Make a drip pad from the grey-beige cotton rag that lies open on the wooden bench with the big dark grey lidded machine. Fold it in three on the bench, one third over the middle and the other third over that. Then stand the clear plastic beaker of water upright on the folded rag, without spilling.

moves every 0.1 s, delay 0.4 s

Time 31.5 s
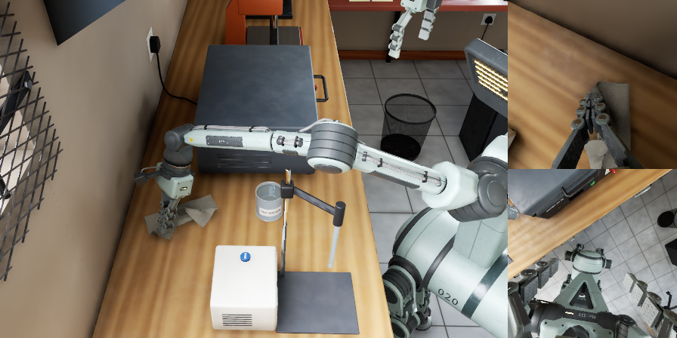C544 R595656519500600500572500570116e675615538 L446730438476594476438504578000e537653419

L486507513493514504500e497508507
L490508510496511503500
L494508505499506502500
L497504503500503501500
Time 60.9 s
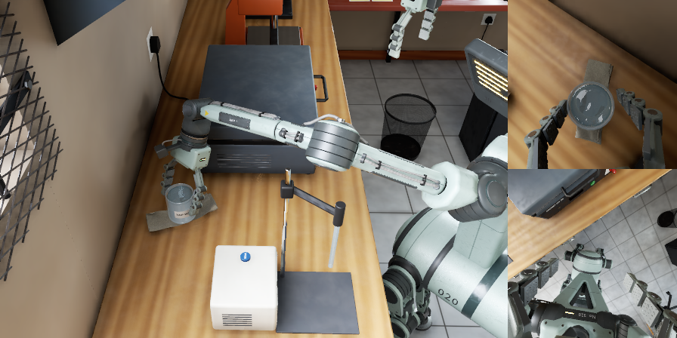C544 R595656519500600500572500570116e675615538 L454723454475593472426500567090e537653420

L507472508e503494504
L505481506e500499502
L503490503e499501501
hold
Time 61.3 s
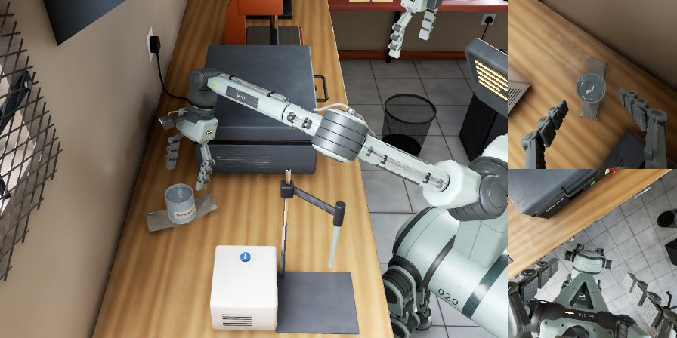C544 R595656519500600500572500570116e675615538 L459706459475593473426500567095e540647421

hold
hold
hold
hold
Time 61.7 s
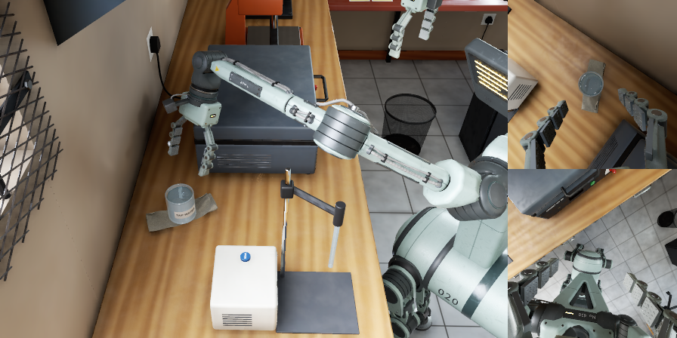C544 R595656519500600500572500570116e675615538 L461699461475593472426500567095e541646422

hold
hold
hold
hold
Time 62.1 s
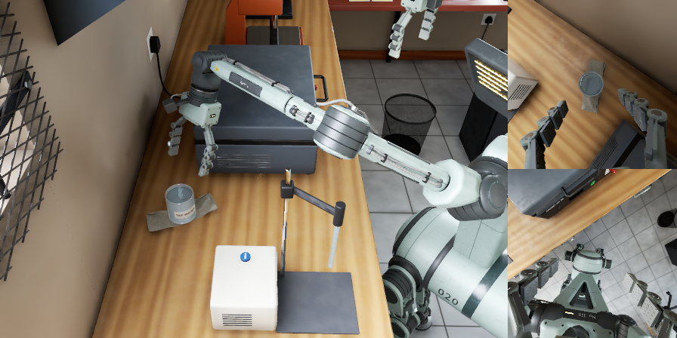C544 R595656519500600500572500570116e675615538 L461699461475593472426500567095e541646422

hold
hold
hold
hold
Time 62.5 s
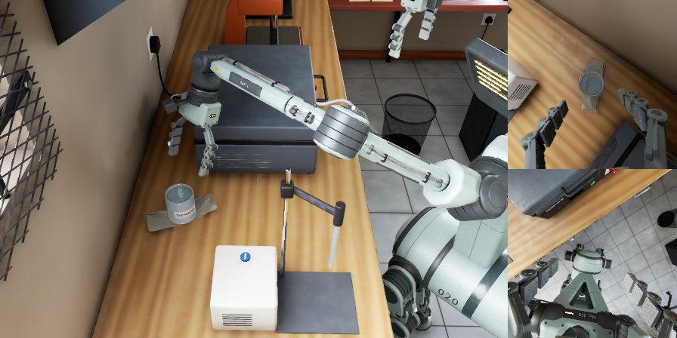C544 R595656519500600500572500570116e675615538 L461699461475593472426500567095e541646422

hold
hold
hold
hold
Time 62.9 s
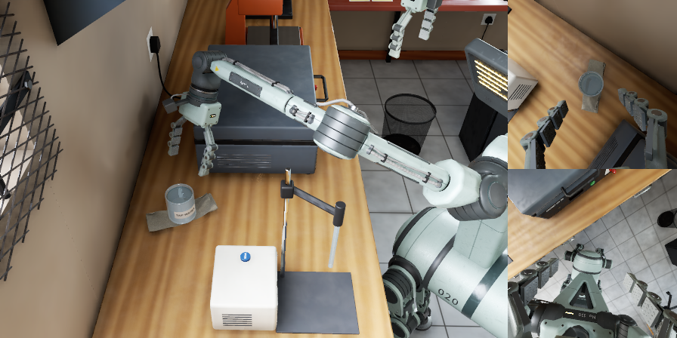C544 R595656519500600500572500570116e675615538 L461699461475593472426500567096e541646422

hold
hold
hold
hold
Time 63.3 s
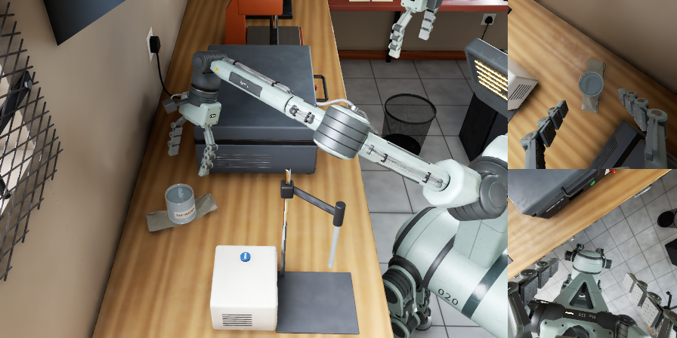C544 R595656519500600500572500570116e675615538 L461699461475593472426500567096e541646422

hold
hold
hold
hold
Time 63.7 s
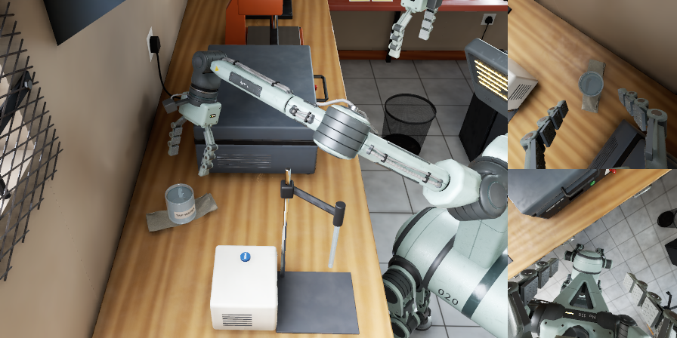C544 R595656519500600500572500570116e675615538 L461699461475593472426500567095e541646422

done
